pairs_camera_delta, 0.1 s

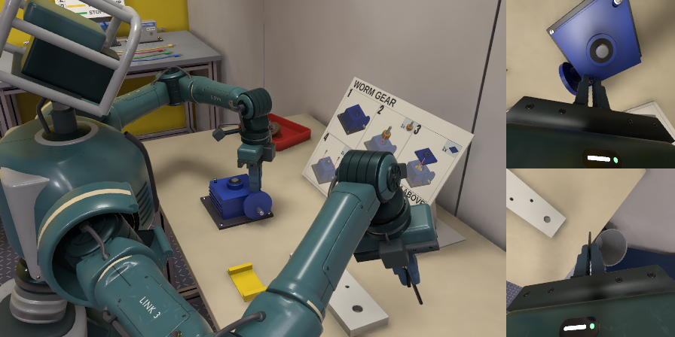R 229 156 729, 42 71 57, 90 -22 -38, 4. L 6 41 1188, 1 88 47, 33 -45 83, 8. Base. Camera 666, -2 -88 -47

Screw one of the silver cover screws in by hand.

R: position x=+0 y=+0 z=+0 grip=-4 | L: position x=-1 y=+2 z=+0 rotation rx=+0.1 ry=-0.2 rz=+0.4 grip=+15 | base forward=+0 left=+0 turn_left=+0.0
